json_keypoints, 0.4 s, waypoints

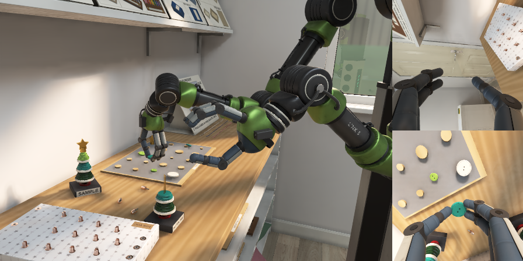R 644 -102 901, 0 0 -100, -74 67 0, 21, tips 0 -19 144, 12 19 147, -12 19 146. L 507 337 1092, 96 26 -13, -13 -3 -99, 53, tips 0 35 145, 12 -35 146, -12 -35 146. Base. Camera 512 907 1265, -1 -96 -26, -100 0 4
{"right": {"points": [644.1, -101.4, 1021.4, 659.4, -115.2, 901.4, 629.2, -87.8, 901.3], "thumb": [0.0, -19.2, 144.4], "index": [11.5, 18.8, 146.6], "middle": [-11.5, 18.5, 146.4]}, "left": {"points": [391.8, 306.1, 1108.1, 502.0, 336.0, 1056.2, 511.2, 338.4, 1128.6], "thumb": [0.0, 35.4, 145.3], "index": [11.5, -34.7, 146.4], "middle": [-11.5, -34.7, 146.4]}, "base": [0.0, 0.0, 0.000]}

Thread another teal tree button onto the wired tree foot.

{"right": {"points": [619.6, -8.4, 1051.3, 631.8, -13.3, 931.4, 607.7, -3.5, 931.3], "thumb": [0.0, -4.7, 139.5], "index": [11.5, 5.8, 142.4], "middle": [-11.5, 5.8, 142.3]}, "left": {"points": [391.7, 305.9, 1108.2, 501.9, 335.8, 1056.2, 511.2, 338.1, 1128.9], "thumb": [0.0, 35.8, 145.3], "index": [11.5, -34.3, 146.2], "middle": [-11.5, -34.3, 146.2]}, "base": [0.1, -0.1, 0.000]}
